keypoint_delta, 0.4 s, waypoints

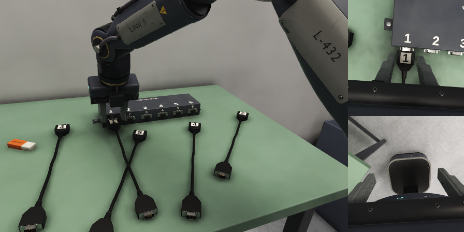R 615 124 427, 0 100 0, 92 0 -40, 110. L -146 299 598, -14 93 35, 93 0 37, 39. Camera 346, 2 44 90, 100 -5 0

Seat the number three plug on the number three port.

R500500500499499500499500500 L451490476504489521493489524
